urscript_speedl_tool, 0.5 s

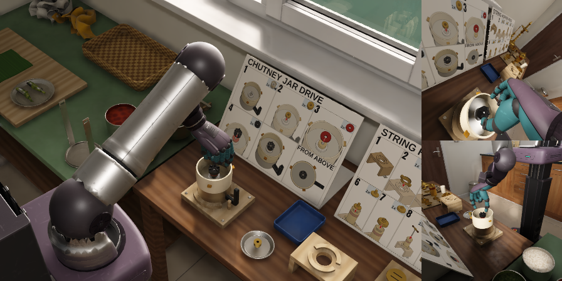R 15 1152 1080, 0 100 0, 91 0 -42, 31, tips 15 14 125, 15 76 125, 6 44 74, -10 40 66, -21 39 60. Base. Camera 1313, 0 71 71, 100 0 0

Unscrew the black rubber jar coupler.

speedl(in_tool([-0.005, -0.006, 0.004, 0.00, 0.00, 1.90]), a=5)
rq_move(187)
set_thumb([0.000, 0.006, 0.000])
set_index([0.001, -0.004, 0.001])
set_middle([-0.001, -0.001, 0.001])
set_ring([-0.002, 0.000, 0.000])
set_little([0.001, 0.001, 0.000])
set_base([0.000, 0.000, 0.000])
